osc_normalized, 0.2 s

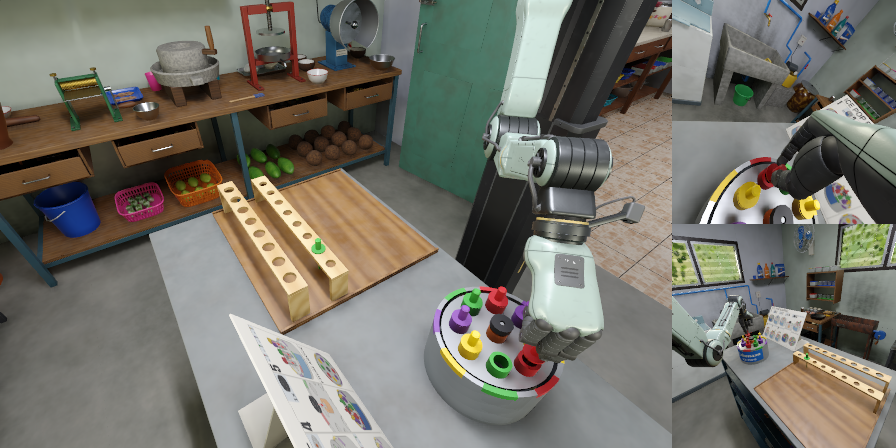R 451 486 185, 0 1 -100, 60 80 1, 1, tips 20 41 148, 22 69 150, 8 54 76, -13 52 68. Camera 840 594 648, -32 -69 -65, -90 43 0

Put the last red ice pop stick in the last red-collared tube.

[0.001, 0.003, -0.082, 0.000, 0.000, 0.000, 1.00, 0.000, 0.000, 0.000, 0.000, 0.000, 0.000, 0.000, 0.000, 0.000, 0.000, 0.000, 0.000]
